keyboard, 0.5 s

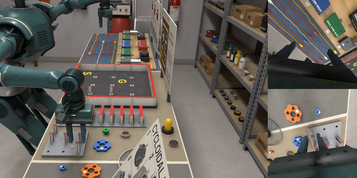R -171 532 693, 0 100 0, -100 0 -1, 29. L -177 410 1724, 0 100 0, 59 0 -81, 110. Base. Camera 1448, 1 45 90, 100 -3 0

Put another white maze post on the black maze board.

R> f22
